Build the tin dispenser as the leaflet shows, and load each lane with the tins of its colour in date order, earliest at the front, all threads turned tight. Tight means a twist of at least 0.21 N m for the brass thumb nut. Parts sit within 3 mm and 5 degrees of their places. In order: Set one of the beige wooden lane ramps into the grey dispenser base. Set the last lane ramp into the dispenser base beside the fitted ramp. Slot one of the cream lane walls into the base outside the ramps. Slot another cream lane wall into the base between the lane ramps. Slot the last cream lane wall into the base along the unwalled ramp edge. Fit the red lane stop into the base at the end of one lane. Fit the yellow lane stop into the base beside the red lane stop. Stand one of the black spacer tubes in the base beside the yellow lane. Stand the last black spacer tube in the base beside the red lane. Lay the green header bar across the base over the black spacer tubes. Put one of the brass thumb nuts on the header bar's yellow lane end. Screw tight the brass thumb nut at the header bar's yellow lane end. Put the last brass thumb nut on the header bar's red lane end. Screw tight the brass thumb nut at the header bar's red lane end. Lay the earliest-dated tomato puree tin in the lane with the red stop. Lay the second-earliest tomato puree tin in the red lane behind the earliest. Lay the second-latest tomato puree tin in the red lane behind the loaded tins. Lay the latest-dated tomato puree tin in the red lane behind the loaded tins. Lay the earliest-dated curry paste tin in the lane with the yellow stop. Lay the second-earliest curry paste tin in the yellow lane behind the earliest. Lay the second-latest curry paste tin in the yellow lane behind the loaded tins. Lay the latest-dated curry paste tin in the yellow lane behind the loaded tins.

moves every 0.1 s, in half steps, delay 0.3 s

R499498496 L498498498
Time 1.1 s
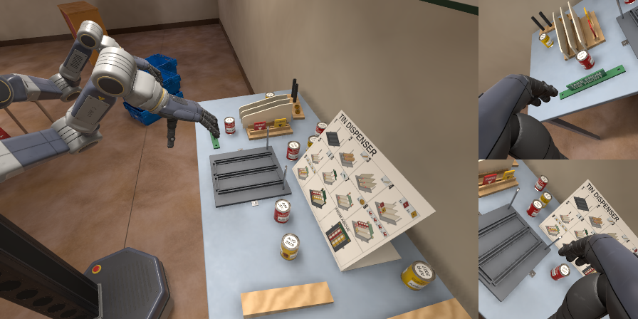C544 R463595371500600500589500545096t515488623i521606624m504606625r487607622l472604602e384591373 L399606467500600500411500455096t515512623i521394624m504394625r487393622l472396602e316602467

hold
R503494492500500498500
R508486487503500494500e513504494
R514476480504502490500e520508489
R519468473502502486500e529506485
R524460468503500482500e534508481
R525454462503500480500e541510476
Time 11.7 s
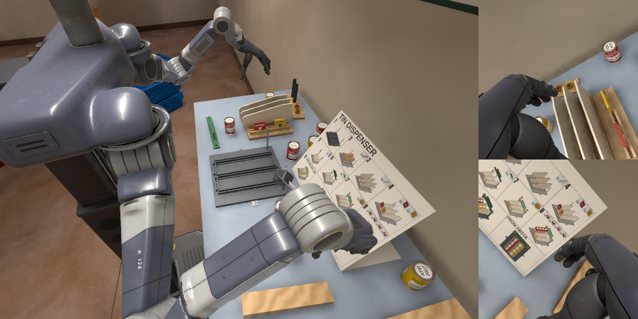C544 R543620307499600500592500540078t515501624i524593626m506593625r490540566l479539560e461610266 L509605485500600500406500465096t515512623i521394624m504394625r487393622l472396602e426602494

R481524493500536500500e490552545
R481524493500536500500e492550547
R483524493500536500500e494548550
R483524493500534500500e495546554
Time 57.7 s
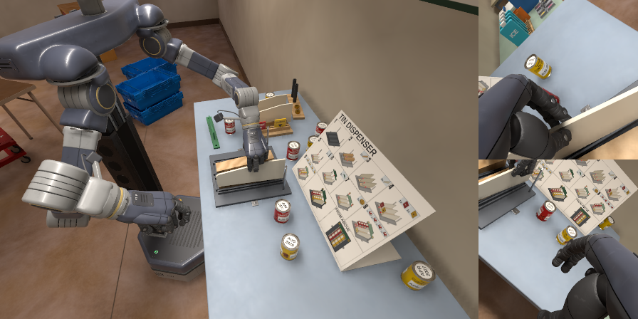C544 R451619320499600500593501537059t515510624i524583625m507583625r490540566l479539559e384623335 L503648392503600498486502599001t516464624i525448626m506447625r490457556l478458551e477611492

hold
hold
hold
L497498504500498498500
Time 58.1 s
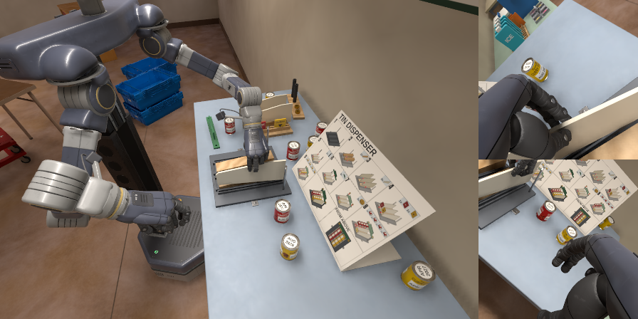C544 R451619320499600500593501537059t515510624i524583625m507583625r490540566l479539559e384623335 L503648392503600498489502599001t516464624i525448626m506447625r490457556l478458551e477610492

L495498503499494496500
L495498503495492491500
L495496503494490489500
L495496503496490489500
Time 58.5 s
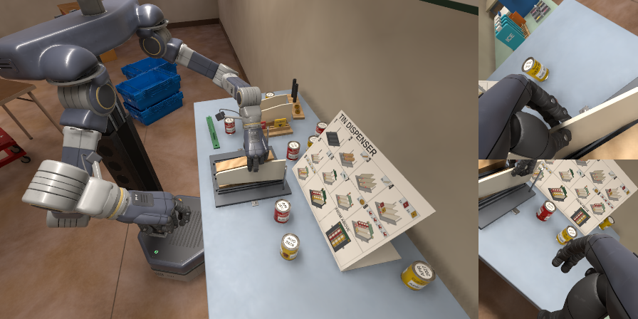C544 R451619320499600500593501537059t515510624i524583625m507583625r490540566l479539559e384623335 L503648392504600498486503599001t516464624i525448626m506447625r490457556l478458551e476611493

L495496503495492491500
L497500504
L499506504e502498502
L500508502
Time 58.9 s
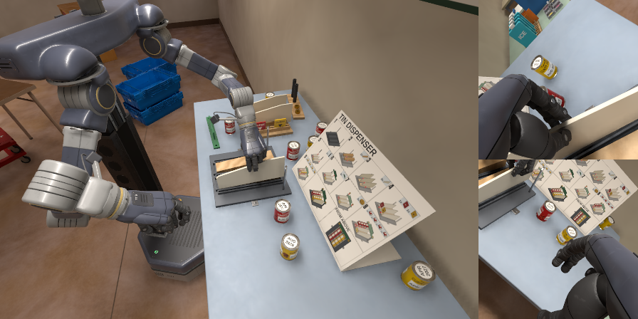C544 R451619320499600500593501537059t515510624i524583625m507583625r490540566l479539559e384623335 L503647392512599495480508598001t516464624i525448626m506447625r490457556l478458551e474614495

L500508502
L498506500500500498500
L499502496
L496500497
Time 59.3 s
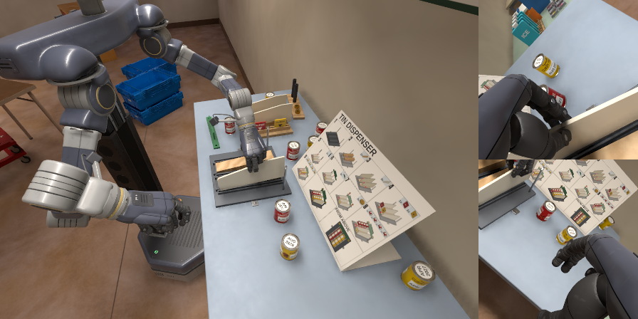C544 R451619320499600500593501537059t515510624i524583625m507583625r490540566l479539559e384623334 L503649392513599495480508598001t516464624i525448626m506447625r490457556l478458551e474614496

L497498506
L496498513
L496500513
L497502506500500502500
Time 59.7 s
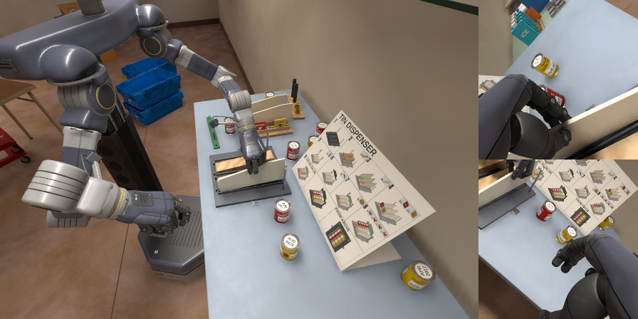C544 R451619320499600500593501537059t515510624i524583625m507583625r490540566l479539559e384623334 L503650392514599495480508598001t516464624i525448626m506447625r490457556l478458551e474614495

L496504497
L497506495499500504500
L496508497499500506500
L498506502499500506500
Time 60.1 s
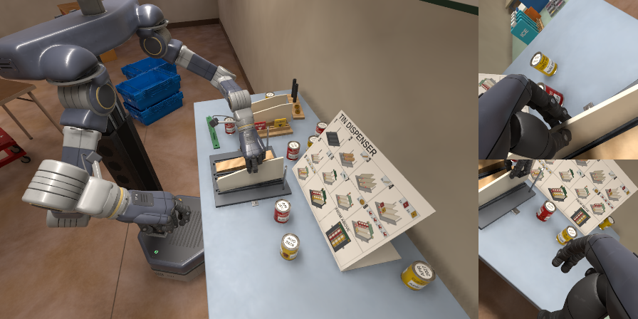C544 R451619320499600500593501537059t515510624i524583625m507583625r490540566l479539559e384623334 L502651393513599495479508598001t516464624i525448626m506447625r490457556l478458551e474615496

L501508504499500506500
L503508505497500506500
L502508502497500506500
L503508505499500504500
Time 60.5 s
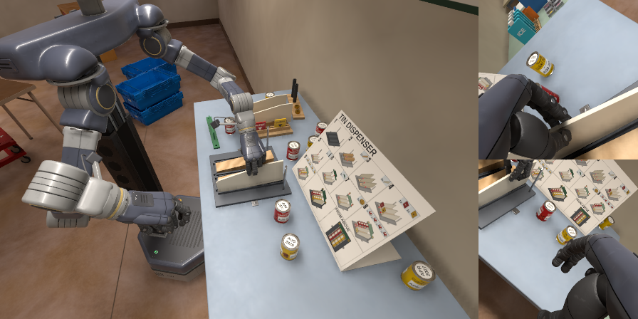C544 R451619320499600500593501537059t515510624i524583625m507583625r490540566l479539559e384623334 L502653392508600494479508597001t516464624i525448626m506447625r490457556l478458551e473615495

L502508502499500504500
L502506502
hold
hold
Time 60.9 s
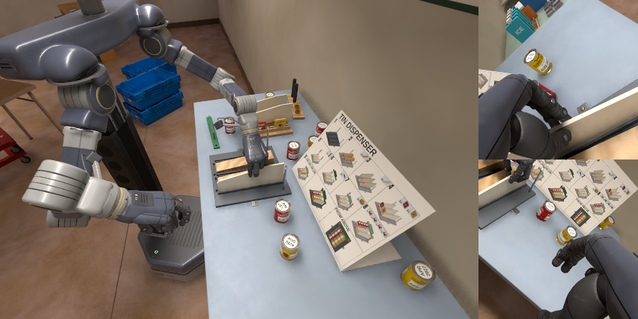C544 R451619320499600500593501537059t515510624i524583625m507583625r490540566l479539559e384623334 L503656392504600493479508597001t516464624i525448626m506447625r490457556l478458551e473616495

hold
Lt500491497i498506498m500504498
Lt500497499i500502499m500501499
Lt500501500i500499500m500499500
Lt500502500i500497500m500498500
Lt500503500i500496500m500496500
Lt500504500i500495500m500494500
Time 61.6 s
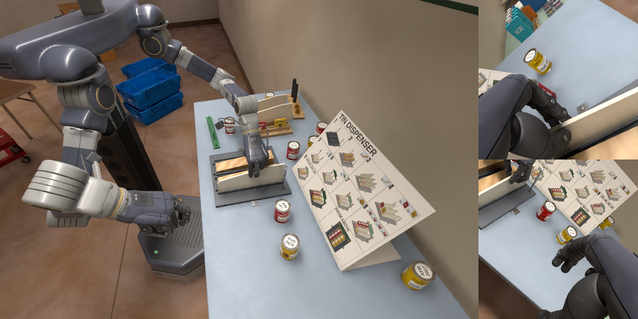C544 R451619320499600500593501537059t515510624i524583625m507583625r490540566l479539559e384623334 L503656392504600493479508597002t516464624i525448626m506446625r490457556l478458551e473616495

Lt500513500i500483500m500486500r500501502l500500503
Li500486500m500486501r500502506l500501504
Lt500508500i499488499r500502504l501503506
Lr500502506l500502503
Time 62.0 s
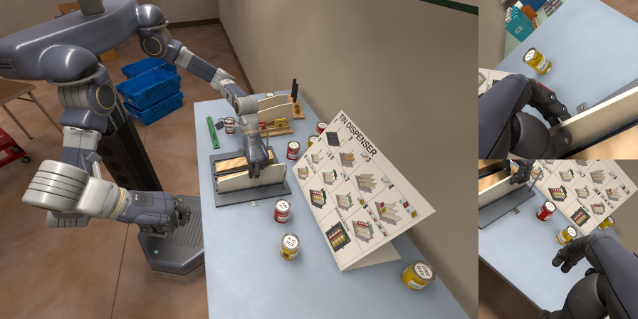C544 R451619320499600500593501537059t515510624i524583625m507583625r490540566l479539559e384623334 L503656393504600493479508597011t515468624i525443626m506441625r490457556l478458551e472616495

Lm500498500r500501505l500500502
Lr500501505l501501503
Lr500500502
Lr500500501
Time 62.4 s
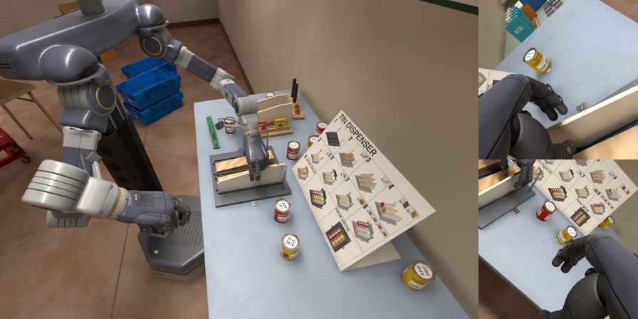C544 R451619320499600500593501537059t515510624i524583625m507583625r490540566l479539559e384623334 L503656393504600493479508597034t515478624i524429625m506429625r490459562l478460556e472616495

L498492502l500500501
L498472502
L497450504
L498428510e524466502
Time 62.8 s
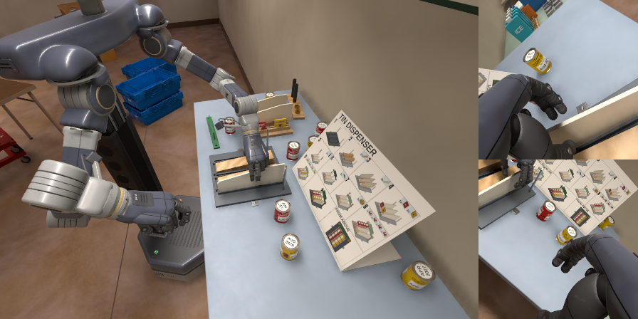C544 R451619320499600500593501537059t515510624i524583625m507583625r490540566l479539559e384623334 L503656393504600493479508597035t515478624i524428625m506428625r490460566l479461559e473616495

L502416523502500500500
L511438557
L519466589502502502500
L521484603502502502500
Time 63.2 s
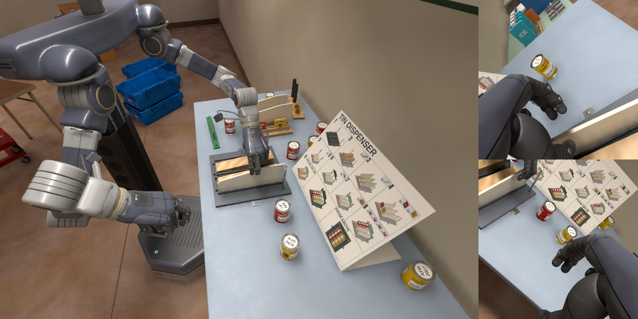C544 R451619320499600500593501537059t515510624i524583625m507583625r490540566l479539559e384623334 L504643394504600493479508597035t515478624i524428625m506428625r490460566l479461559e477610497

L521492605e478504569
L521496603502500500500
L521498603504502501500
L521498601504502503500
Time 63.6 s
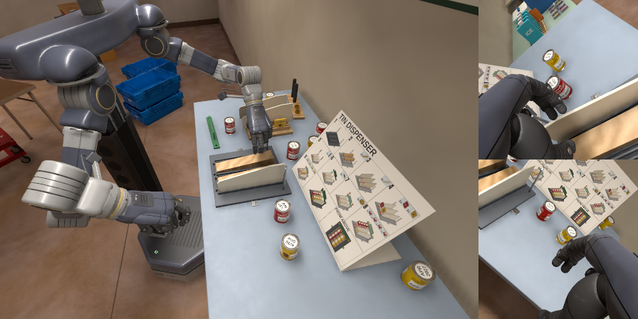C544 R451619320499600500593501537059t515510624i524583625m507583625r490540566l479539559e384623334 L508636413503600494479507598035t515478624i524428625m506428625r490460566l479461559e473611511

L523498603e471500552
L523498603e471496550
L523498603504500501500
L521498603
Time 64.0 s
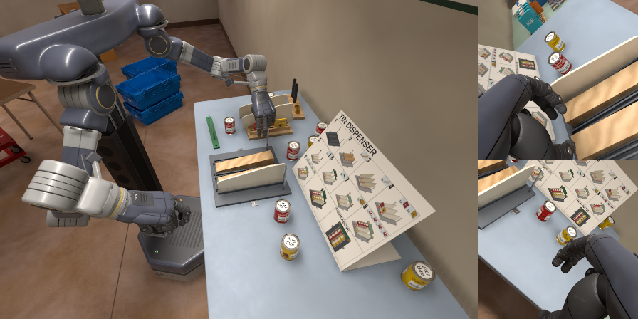C544 R451619320499600500593501537059t515510624i524583625m507583625r490540566l479539559e384623335 L513636435502600495480505598035t515478624i524428625m506428625r490460566l479461559e466612524

L521496603
L521498603504502503500e480488535
L521498601e484482532
L523500601e485484528
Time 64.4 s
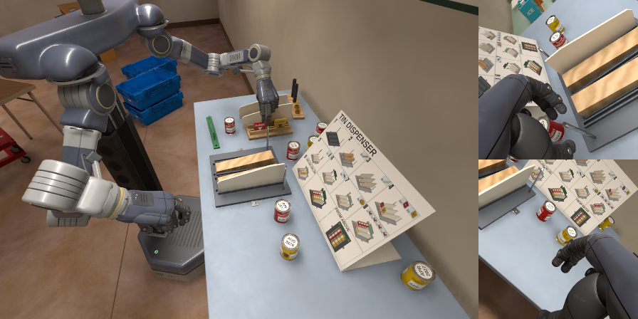C544 R451619320499600500593501537059t515510624i524583625m507583625r490540566l479539559e384623335 L518635458502600497480504598035t515478624i524428625m506428625r490460566l479461559e458612533

L521506601502500500500
L519518592504500501500
L515530576
L507540544
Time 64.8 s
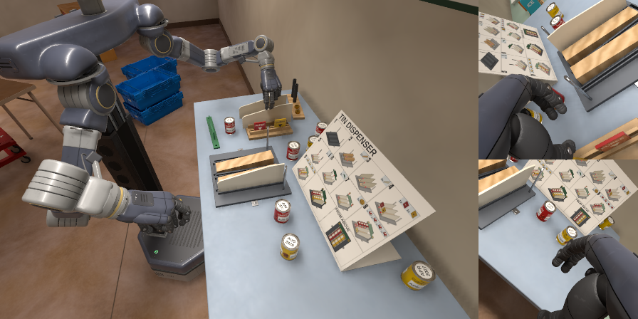C544 R451619320499600500593501537059t515510624i524583625m507583625r490540566l479539559e384623335 L523636481501600498481502598035t515478624i524428625m506428625r490460566l479461559e454609540

L500540512502502500500
L498524500
hold
hold
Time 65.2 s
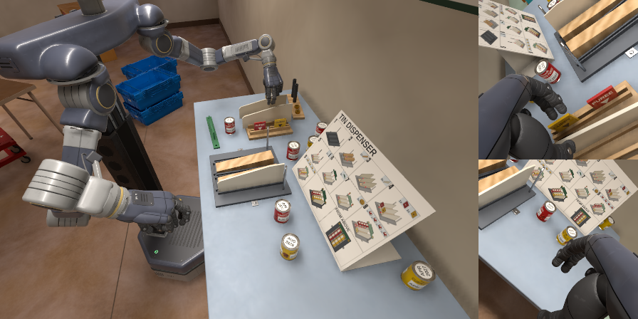C544 R451619321499600500593501537059t515510624i524583625m507583625r490540566l479539559e384623335 L525643495501600499481501598035t515478624i524428625m506428625r490460566l479461559e452611540

hold
hold
hold
hold
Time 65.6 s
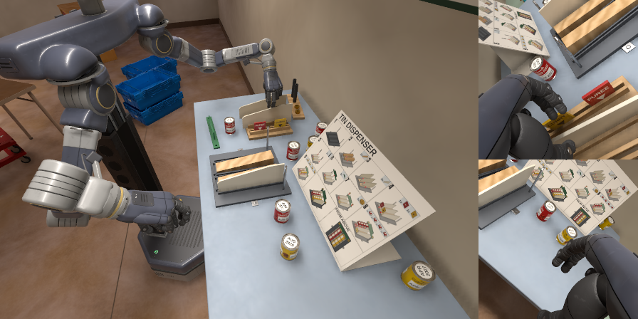C544 R451619320499600500593501537059t515510624i524583625m507583625r490540566l479539559e384623335 L525645494500600500482500598035t515478624i524428625m506428625r490460566l479461559e452611540

L498498498
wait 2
L498502502m500501500
L498512502500498500500t500496500i500504500m500505500
L498524500e498504500
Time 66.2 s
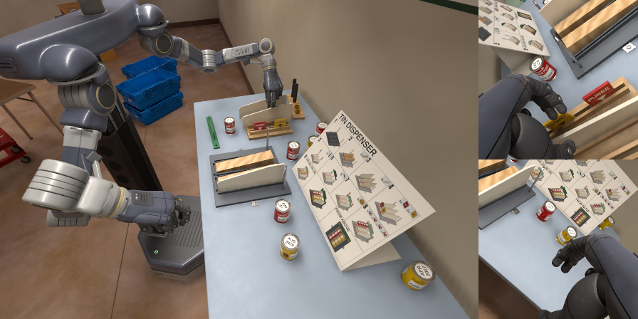C544 R451619320499600500593501537059t515510624i524583625m507583625r490540566l479539559e384623335 L525645494500600500482500598035t515478624i524428625m506428625r490460566l479461559e452611540

L498530500i500505500m500505500
L498532500t499497500i500505500m500505500
L498530500t499497500i500505500m500505500
L498522500i500505500m500505500
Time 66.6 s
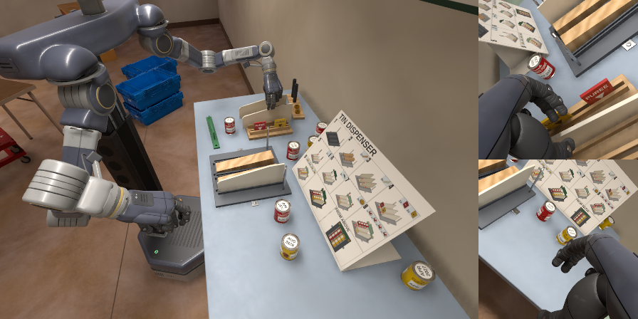C544 R451619320499600500593501537059t515510624i524583625m507583625r490540566l479539559e384623334 L525649494500600500481500598027t516474624i524432625m506433625r490460566l479461559e451613540

L498512502t500497500i500505500m500505500
Lt500497500i500505500m500505500
Lt500496500i500505500m500505500
L498498500t500496500i500505500m500505500
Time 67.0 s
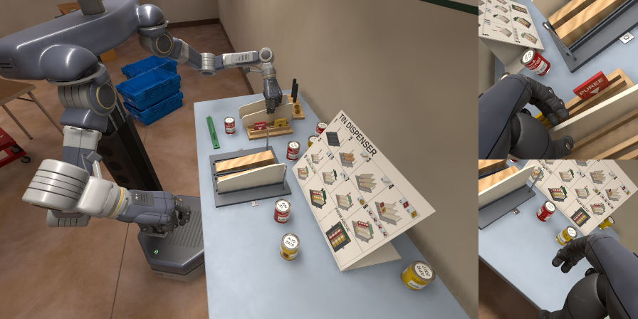C544 R451619320499600500593501537059t515510624i524583625m507583625r490540566l479539559e384623334 L525655494500600500481500598018t515472624i524438625m506439625r490460566l479461559e451615539

Lt500496500i500505500m500505500
Lt500496500i500505500m500506500
Lt500496501i500505500
Lt500498501m500501500
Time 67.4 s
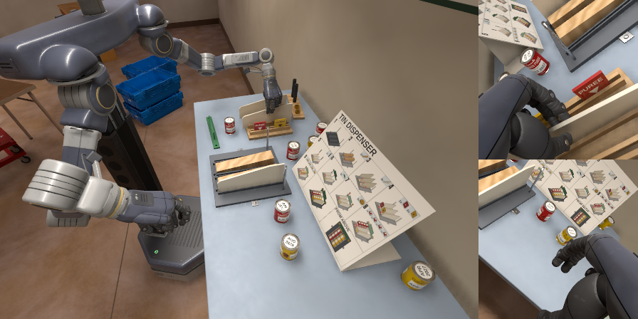C544 R451619320499600500593501537059t515510624i524583625m507583625r490540566l479539559e384623334 L525655494500600500481500598008t515467624i524444626m506445626r490460566l479461559e451615539

L498500502500500502500t500496498i499502499m500502498
L498500502t501491496i498503498m499504497r500500497l500500498
Lt502487495i498505498m499506497l501500497
Li499505498r500500497
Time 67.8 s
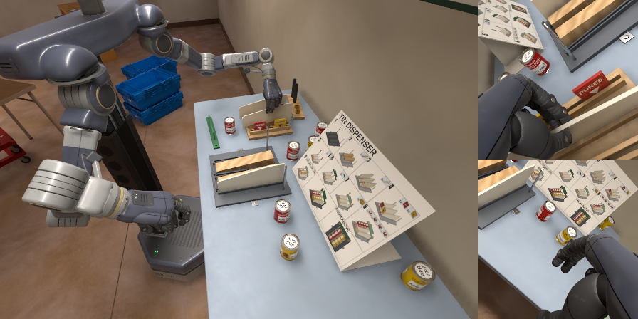C544 R451619320499600500593501537059t515510624i524583625m507583625r490540566l479539559e384623334 L525655494500600500481500598004t515466625i524448626m506447626r490460566l479461559e451615538

Li499506498m500507497r500500497l501499497
L498494500r500500497
L498472502t501488496l500500498
L498446502m499506497r500500497l500500498
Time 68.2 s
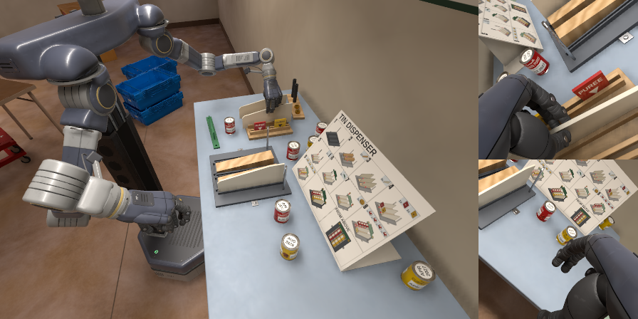C544 R451619320499600500593501537059t515510624i524583625m507583625r490540566l479539559e384623334 L525655494499600500481500598002t515465624i524448625m506448625r490460562l479461556e451615538

L498420502500500498500
L496400497r500499497l500499498e517458517
L494392489500500498500e521452518
L488398476500500498500e523458510
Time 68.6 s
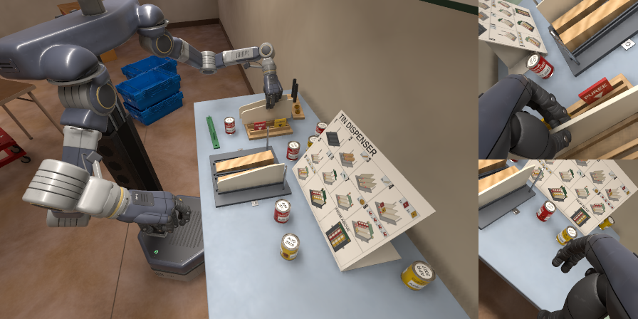C544 R451619320499600500593501537059t515510624i524583625m507583625r490540566l479539559e384623334 L525644494500600500481500598002t515465624i524448625m506448625r490460559l479460554e452611540

L479414448500500498500r500499499l500499499e522470500
L472436424500500498500e524480492
L467464409500500498500e523496484
L464486401500500498500r499499499l500499499e522506477
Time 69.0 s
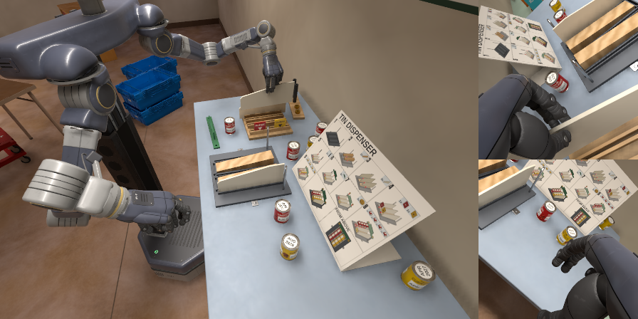C544 R451619321499600500593501537059t515510624i524583625m507583625r490540566l479539559e384623335 L523622488502600501481500598002t515465624i524448625m506448625r490459557l478459552e457602542

L463498398498500498500e523508471
L463504398499500496500e524508468
L463508398e529506462
L463508398e532502457
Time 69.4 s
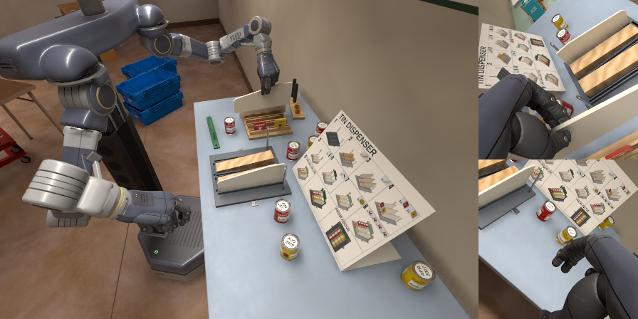C544 R451619320499600500593501537059t515510624i524583625m507583625r490540566l479539559e384623334 L516618466503600501481500598002t515465624i524448625m506448625r490458556l478458551e462602538

L462506400500500498500e534498453
L462506400e535498449
L462512400499500496500e534498443
L464522403e529502440
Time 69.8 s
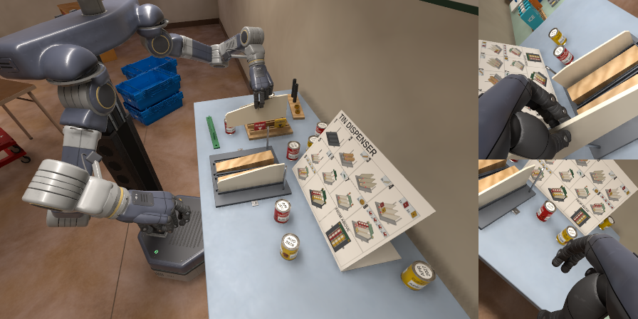C544 R451619320499600500593501537059t515510624i524583625m507583625r490540566l479539559e384623335 L508620443505600501481500598002t515465624i524448625m506448625r490458556l478458551e470602528

L468542413e518514442
L472562428501500496500e504528452
L480580452e489538470
L490590476498500498500e478542488
